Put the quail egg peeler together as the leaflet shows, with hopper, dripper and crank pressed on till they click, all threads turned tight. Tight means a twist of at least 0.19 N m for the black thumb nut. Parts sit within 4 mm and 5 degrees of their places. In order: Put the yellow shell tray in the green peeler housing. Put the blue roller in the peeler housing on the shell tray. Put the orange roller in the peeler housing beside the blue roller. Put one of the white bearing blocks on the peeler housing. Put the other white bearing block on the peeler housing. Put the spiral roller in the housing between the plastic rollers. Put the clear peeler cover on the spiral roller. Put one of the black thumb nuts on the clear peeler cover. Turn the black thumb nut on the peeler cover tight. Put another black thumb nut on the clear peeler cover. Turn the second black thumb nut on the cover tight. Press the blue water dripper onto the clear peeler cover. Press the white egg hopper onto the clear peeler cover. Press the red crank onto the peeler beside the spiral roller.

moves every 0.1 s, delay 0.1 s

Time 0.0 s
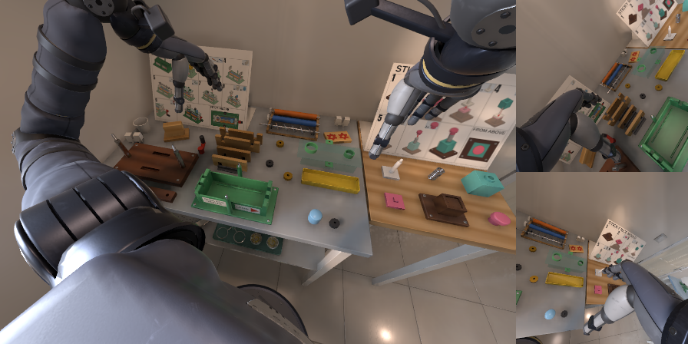C552 R554553313500600500562500578096t515488623i521606624m504606625r487607622l472604602e604510246 L466560354500600500438500422096t515512623i521394624m504394625r487393622l472396602e395567321 E538552

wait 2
Li501500500r500511501l500502501
Li502500500m501500500r500542494l502524507
Lm502500500r502564467l506554496
Li502500500r503551448l507561468
Lr502524456l505539455
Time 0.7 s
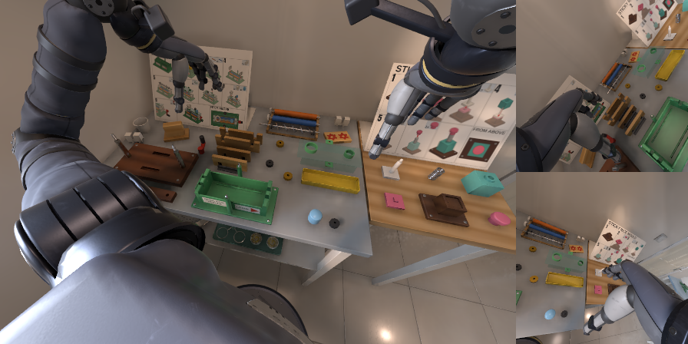C552 R554553313500600500562500578096t515488623i521606624m504606625r487607622l472604602e604510246 L466560354500600500438500422096t515512623i522395624m504394625r487422620l473410608e395567321 E538552

Lr501504479l501511465
Ll500499483
Lr500500498
Lr500499496l501500497
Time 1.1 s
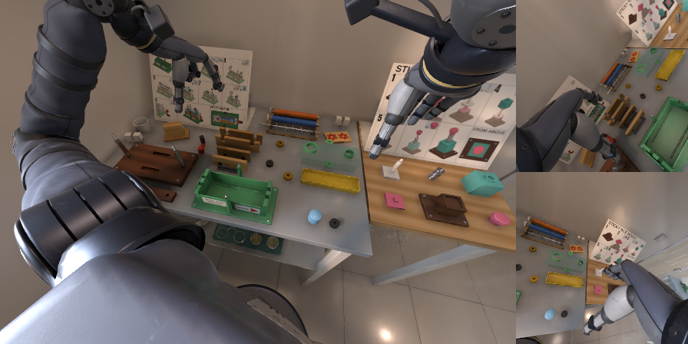C552 R554553313500600500562500578096t515488623i521606624m504606625r487607622l472604602e604510246 L466560354500600500438500422096t515512623i524395624m506394625r490461570l478461563e395567321 E538552

Ri501500500r500489501l500498501 Lr500499496
Ri502500500m501500500r500458494l502476507 Lr500500498
Rm502500500r502437467l506446496 Lr500500499
Rm502500500r503449447l507439468
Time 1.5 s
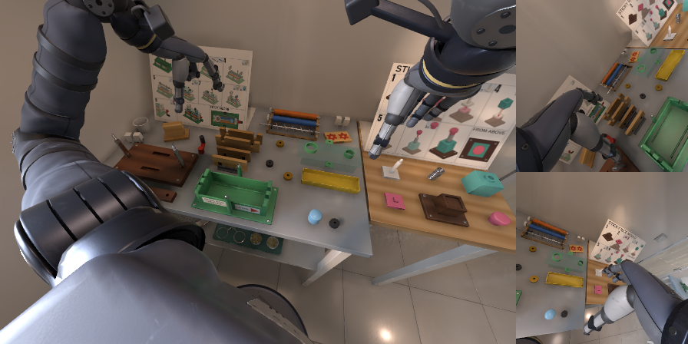C552 R554553313500600500562500578096t515488623i522605624m504606625r487591622l472598605e604510246 L466560354500600500438500422096t515512623i524395624m506394625r490460567l479461560e395567321 E538552

Ri501500500r502476456l505461455
Rr501496479l501489465
Rl500501483
Rr500500498
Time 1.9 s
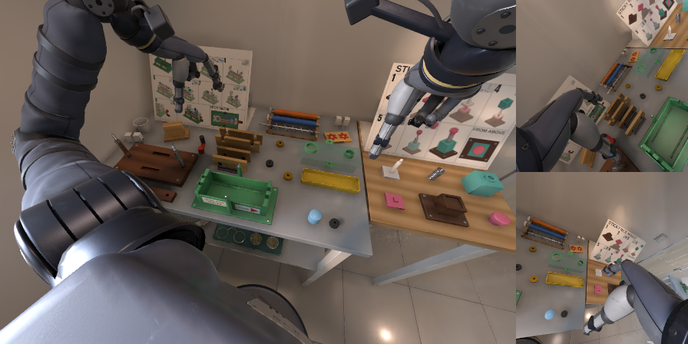C552 R554553313500600500562500578096t515488623i524605624m506606625r490539571l478538566e604510246 L466560354500600500438500422096t515512623i524395624m506394625r490460566l479461560e395567321 E538552

Rr500501496l501500497
L501500500
Rr500500498 L502501500
Rr500500499 L504502501499500499500e502502502
